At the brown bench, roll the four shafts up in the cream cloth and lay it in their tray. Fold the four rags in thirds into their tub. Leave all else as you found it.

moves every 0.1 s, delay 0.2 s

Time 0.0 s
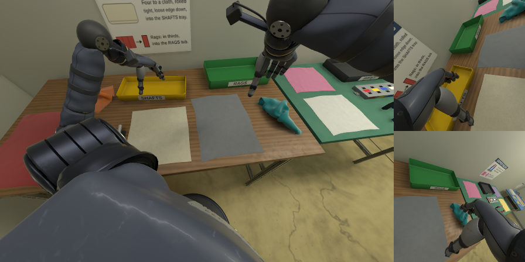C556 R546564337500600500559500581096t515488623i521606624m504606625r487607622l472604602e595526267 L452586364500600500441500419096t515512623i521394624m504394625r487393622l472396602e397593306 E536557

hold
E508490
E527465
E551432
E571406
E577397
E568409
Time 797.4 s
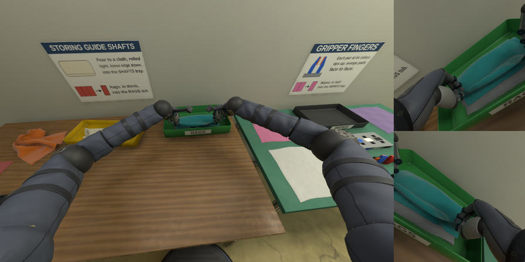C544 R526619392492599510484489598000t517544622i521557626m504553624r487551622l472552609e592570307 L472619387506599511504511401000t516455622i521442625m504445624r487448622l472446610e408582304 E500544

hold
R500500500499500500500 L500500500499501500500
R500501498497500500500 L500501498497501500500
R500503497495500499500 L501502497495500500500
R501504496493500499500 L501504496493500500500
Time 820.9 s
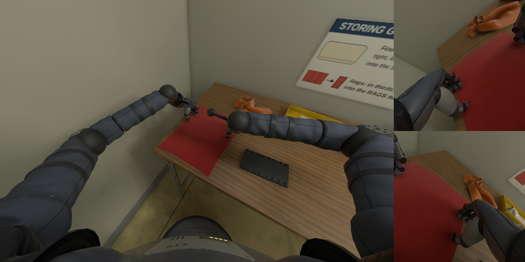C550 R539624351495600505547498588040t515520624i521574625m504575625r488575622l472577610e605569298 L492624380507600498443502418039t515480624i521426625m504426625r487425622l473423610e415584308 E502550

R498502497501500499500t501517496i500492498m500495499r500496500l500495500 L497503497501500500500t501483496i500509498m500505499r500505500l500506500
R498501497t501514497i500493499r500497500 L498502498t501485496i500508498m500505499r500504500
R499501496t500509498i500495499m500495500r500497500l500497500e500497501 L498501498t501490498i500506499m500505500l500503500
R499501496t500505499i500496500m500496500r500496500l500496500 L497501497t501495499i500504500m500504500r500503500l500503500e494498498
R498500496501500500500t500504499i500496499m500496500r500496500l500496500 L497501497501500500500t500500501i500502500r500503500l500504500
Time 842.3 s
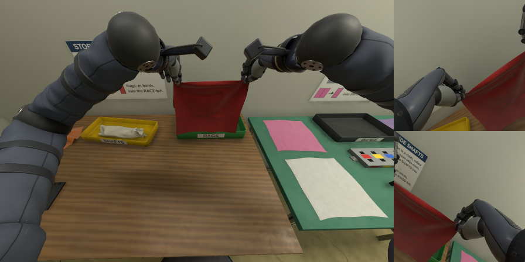C544 R539543355491590543491456589000t516544622i522557625m504554624r488552622l473553610e618540287 L483543353506590544496544410000t515459625i522447626m504449625r487453622l472451609e409551310 E500544

hold
hold
hold
hold
hold
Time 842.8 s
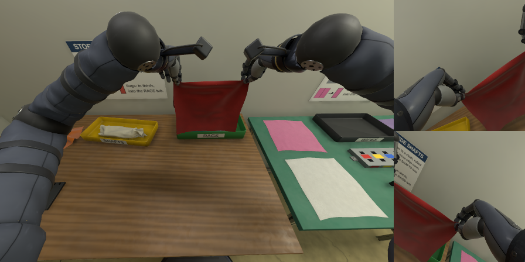C544 R539543355491590543491456589000t516544622i522557625m504554624r488552622l473553610e618540287 L483543353506590544497544410000t515459625i522447626m504449625r487453622l472451609e409551310 E500544

hold
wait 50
R502500505500501500500 L502501505
R503501510 L503502511500501500500
R504502513500501500500 L504503515
R504502514500502500500 L504503515500501500500
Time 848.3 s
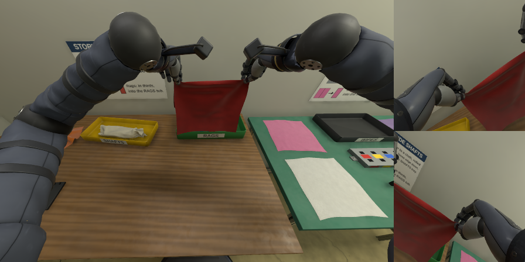C544 R539543357492590543491456590000t516544622i522557625m504554624r488552622l473553610e617540288 L484543356506590543496544410000t515459625i522447626m504449625r487453622l472451609e410551310 E500544

R504502514501501500500 L505503515
R505503515 L505502515501500500500
R506503516501500500500 L505502516502500500500
R506503517502501500500 L505503517
R505504517 L505504518502500500500
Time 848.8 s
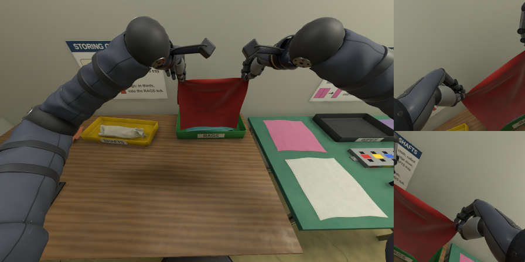C544 R542545365492589544493456589000t516544622i522557625m504554624r488552622l473553610e616542289 L487545364506590544495544411000t515459625i522447626m504449625r487453622l472451609e412553311 E500544

R504504517501500500500 L505504517
R504503516501500500500 L504504515
R504504514502500500500 L504504514501500500500
R503506511 L503506512
R503506509 L503506509
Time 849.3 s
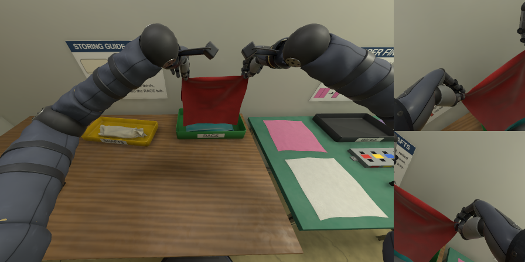C544 R544547373492589546493454588000t516544622i522557625m504554624r488552622l473553610e616543290 L489547372506589546495546411000t515459625i522447626m504449625r487453622l472451609e415554312 E500544

R502506507e500500500 L502507507
R502507506 L501507505
R501508505 L501508504
R501510504 L501510504
R501512503499500500500 L501512503e498505499
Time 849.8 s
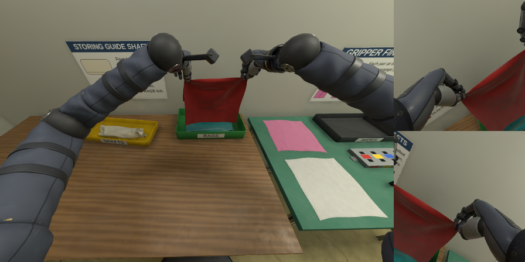C544 R545551378493588547493453588000t516544622i522557625m504554624r488552622l473553610e616546291 L490551377506589546495546412000t515459625i522447626m504449625r487453622l472451609e416557313 E500544

R501514501498500500500 L500514502499500500500e498505499
R500515500498500500500 L500515500498500499500e498505499
R500516500498500500500 L500516500497500499500
R500516500497500500500 L500516500497500500500
R500516500 L499516500
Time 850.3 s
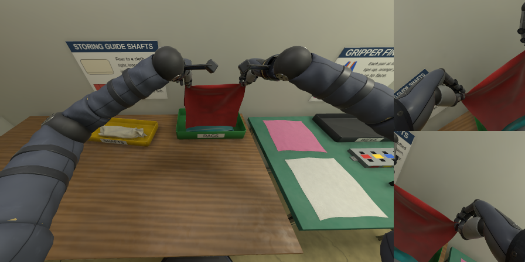C544 R546558378492589544493455589000t516544622i522557625m504554624r488552622l473553610e616548291 L491558378507590544495544410000t515459625i522447626m504449625r487453622l472451609e415560312 E500544

R500510500498500500500 L499510499499500500500
R500503499
hold
hold
hold
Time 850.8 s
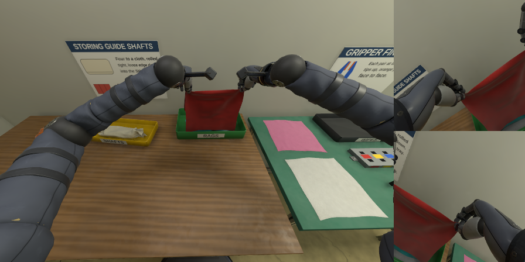C544 R546563378492591541493458591000t516544622i522557625m504554624r488552622l473553610e616550291 L490563377507591542495542409000t515459625i522447626m504449625r487453622l472451609e415562312 E500544

hold
hold
R499499501
hold
L500500500
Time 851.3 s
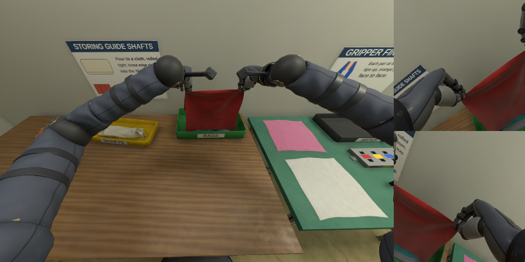C544 R546563378492591541493458591000t516544622i522557625m504554624r488552622l473553610e616550291 L490563377506591542495542409000t515459625i522447626m504449625r487453622l472451609e415562312 E500544

hold
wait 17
R500503501 L500503501
R500506503 L500506503499500500500
R500509505499500500500 L500508505
R500510506498500500500 L500509506498500500500
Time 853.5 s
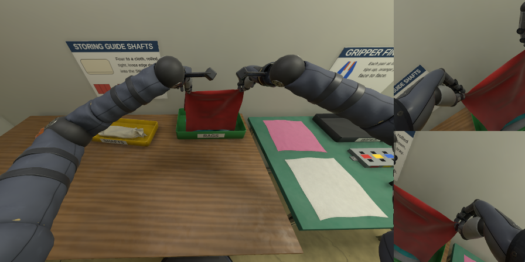C544 R546564379493591541493458590000t516544622i522557625m504554624r488552622l473553610e616550291 L491564378507591541495542409000t515459625i522447626m504449625r487453622l472451609e415562312 E500544

R500511508498500500500 L500511509498500500500
R500511511498500500500 L500512511498500500500
R500512513498500500500 L500513513498500500500
R500514514498500500500 L500513514498500500500
R500515515498500500500e493502506 L499514515498500500500
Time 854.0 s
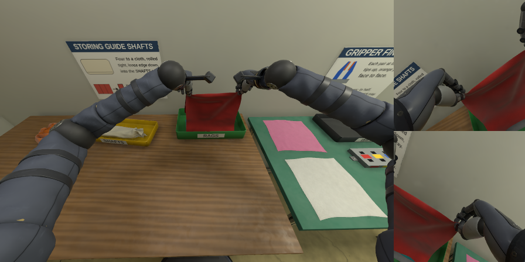C544 R546570384492592538493462592000t516544622i522557625m504554624r488552622l473553610e613552294 L491570383506592538495538408000t515459625i522447626m504449625r487453622l472451609e416565312 E500544

R500515516498500500500e492502508 L499515516498500500500
R499515517498500500500e492503508 L499516517498500500500
R499517518498500500500 L500517518498500500500
R500517520498500500500 L500518520498500500500
R500519521498500500500 L500519521498500500500
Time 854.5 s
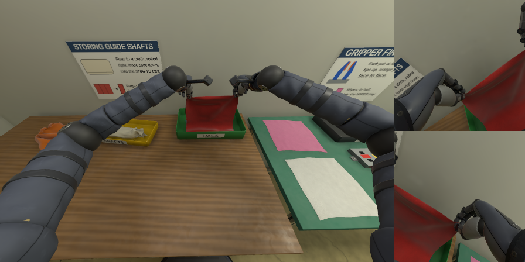C544 R545578393492594534493466594000t516544622i522557625m504554624r488552622l473553610e609554298 L490578392506594534495534406000t515459625i522447626m504449625r487453622l472451609e420567313 E500544

R500520522498500500500 L499520522498500500500
R500520523498500500500 L500521523498500500500
R500520524498500500500 L499521524498500500500e513500503
R500521524498500500500 L500521523498500499500
R500521523498500500500 L499520523498500499500
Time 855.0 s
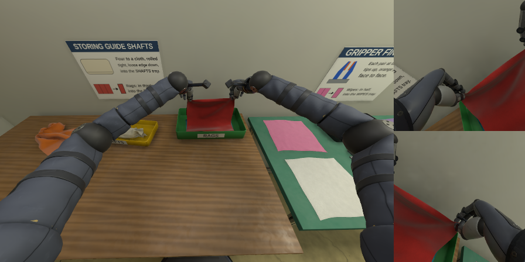C544 R545589405492595529493470595000t516544622i522557625m504554624r488552622l473553610e601558304 L490590404506595529495530405000t515459625i522447626m504449625r487453622l472451609e426569314 E500544

R499520521 L500520521498500500500
R499512513499500500500 L500511514
hold
hold
R500498499 L499499498
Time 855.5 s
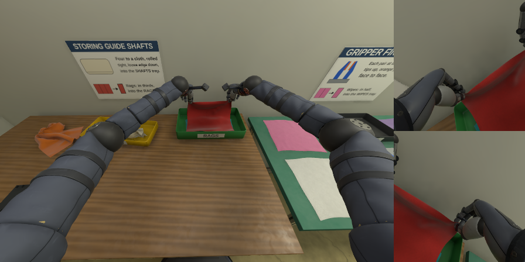C544 R545597413492596526493473596000t516544622i522557625m504554624r488552622l473553610e593561308 L490597412507596527495527404000t515459625i522447626m504449625r487453622l472451609e433570315 E500544

hold
hold
hold
hold
hold
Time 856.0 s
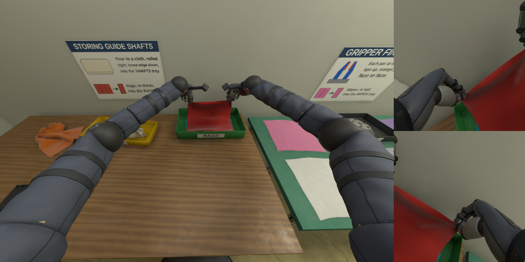C544 R545597413492596527493473596000t516544622i522557625m504554624r488552622l473553610e593561308 L490597412507596527495527404000t515459625i522447626m504449625r487453622l472451609e433570315 E500544

hold
hold
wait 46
R500504493 L500504493
R500509485 L500508486
R500511481e515502492 L500510482
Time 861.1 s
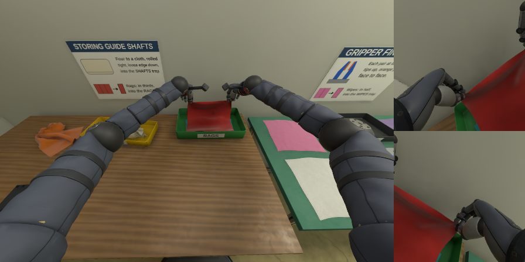C544 R545597412492596527493473596000t516544622i522557625m504554624r488552622l473553610e594561307 L490598411507596527495527404000t515459625i522447626m504449625r487453622l472451609e432570315 E500544

R501511482 L500510481
R501510482499500500500 L500511481498500500500
R500512480497500500500 L500512481497500500500
R500512480496500499500 L501512481496500500500
R500512480496500500500 L500512480496500500500e491505496
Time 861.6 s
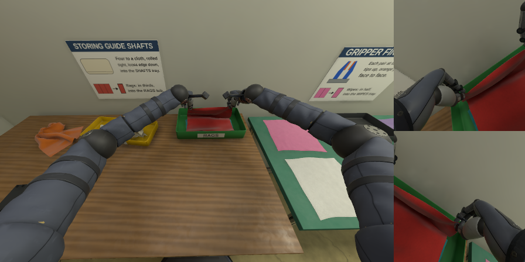C544 R545603402492596526493474596000t516544622i522557625m504554624r488552622l473553610e601563303 L490603401507596526495526404000t515459625i522447626m504449625r487453622l472451609e425576312 E500544

R500512481495500500500 L500512481495500500500e491503496
R501512481494500500500 L500512482494500500500
R500512482494500500500 L500513482494500500500
R500512483494500500500 L500512483494500500500
R500512484493500500500 L500512484493500500500
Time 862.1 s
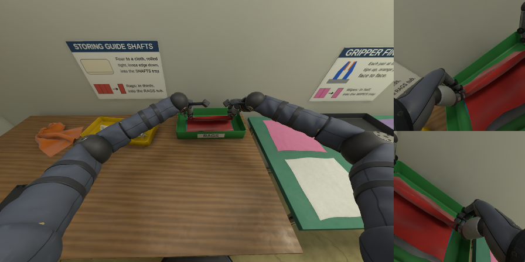C544 R545610392493598517493483598000t516544622i522557625m504554624r488552622l473553610e605565300 L490610391507598517495517402000t515459625i522447627m504449625r487453622l472451609e421579310 E500544

R500512485493500500500 L500511485493500500500
R500512485493500500500 L500512485493500500500
R500511487493500500500 L500511486493500500500
R500506492 L500507492495500500500
R500502497498500500500
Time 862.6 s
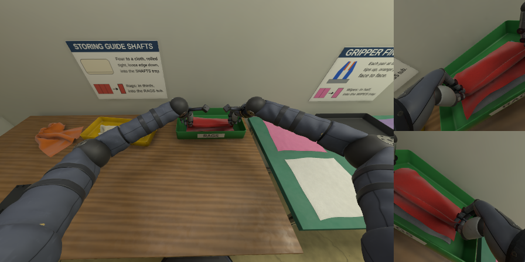C544 R545617383493600505493495600000t516544622i522557625m504554624r488552622l473553610e607566298 L490617382507600505495505400000t515459625i522447627m504449625r487453622l472451609e420582309 E500544

hold
L500499500
hold
R500501498498499500500 L500501498498500500500
R500503496495499500500 L500503496496500500500
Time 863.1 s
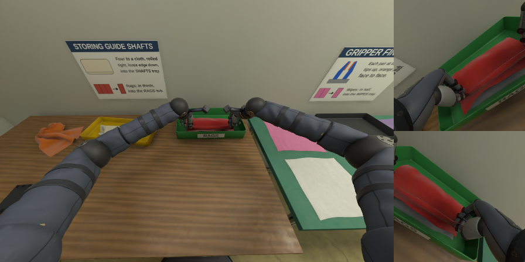C544 R545617383493600503493497600000t516544622i522557625m504554624r488552622l473553610e607566298 L490617382507600503495503400000t515459625i522447627m504449625r487453622l472451609e420582309 E500544

R500503496494500500500 L500504495494500500500
R500503496495500499500 L500504496494500500500
R500502497497500499500
L500500499
hold
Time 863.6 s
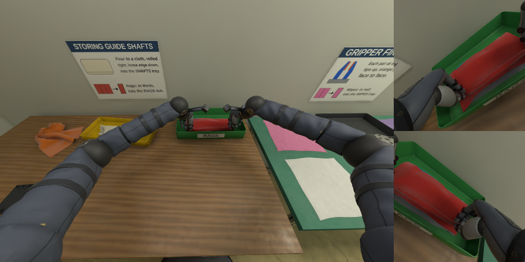C544 R546619380493600495492505600000t516544622i522557625m504554624r488552622l473553610e606566299 L490619379507600495495495400000t515459625i522447627m504449625r487453622l472451609e422582309 E500544

hold
hold
R500500501 L500500501499500500500t502481493i498514495
R500499502499500500500t500504499i499495498m500501500r500503500l500503500 L500499502t501487495i498509496m500502498r500498500l500498500
R500498503t499495501i499500499m500504501r500507500l499507500 L500498502t500501499i499498499m500494500r500490501l499491501
R500498503499500500500t499489502i500503500m500506501r500507499l499509500 L500498502t500502499m500497500r500493500l500493500
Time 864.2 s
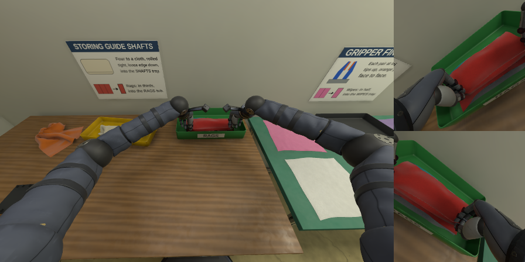C544 R546619381493600494492506600000t516544622i521557625m504554624r488552622l473554610e605566299 L491619380507600494495494400000t515459625i522447626m504449625r487452622l472450609e422582309 E500544

R500498502t499485502i500506500m500508501r500508500l500508500 L500498502499500500500t501510499i500490499m500488500r500488500l500488500
R500497502t499491502i500505501m500505501 L500497502t501503500i501491500m500498501r500497499l501497500
R500494501t500494500i500504500m500504500r500506500l501505500 L499494502t501509500i500488498m500492500r500492499l500493500
R500491500t500497500i500503500m500503500r500504500l500504500 L500491500501500500500t500503500i500496499m500498500r500496500l501496500
R500489499501500500500r500503500 L500489499t500505500i500496500m500494500r500493500l500493500
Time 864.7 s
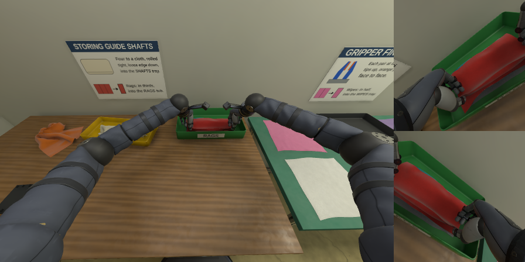C544 R546617382493600493492507599018t515530625i521563626m504563625r488563622l472565610e605565300 L490617381507599493495493400013t515467624i521439626m504440626r487441621l472439610e423580310 E500544

R500487499t500498500i500503500m500503500r500503500l500503500e503491499 L500488499501500500500t500503500i500498500l500495500
R500482499502500500500 L499482499502500500500t500503500i500497500m500496500r500496500l500496500e496490502
R500476499502500500500t500497500i500503500m500503500r500503500l500503500 L500475499502500500500t500503500i500497500m500497500r500497500l500497500
R500472498502500500500t500498500 L500472498502500500500
R500472498502500500500t500497500i500502500m500502500r500502500l500502500 L501472498502500500500t500503500i500497500m500497500r500497500l500497500
